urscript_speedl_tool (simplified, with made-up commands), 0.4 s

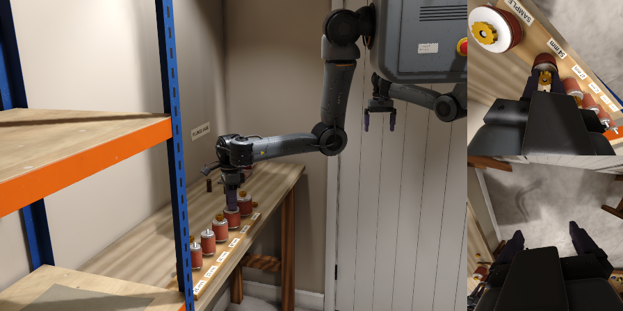R 603 413 1785, 0 100 0, 100 0 -10, 94. L -28 561 1358, 0 100 0, 19 0 -98, 27. Base. Camera 668, -1 27 96, 100 4 0

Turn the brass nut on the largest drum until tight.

right: speedl(in_tool([0.000, 0.000, 0.000, 0.00, 0.00, 0.00]), a=5)
right: rq_move(0)
left: speedl(in_tool([0.000, 0.001, 0.001, 0.00, 0.00, 1.31]), a=5)
left: rq_move(215)
set_base([0.000, 0.000, 0.000])
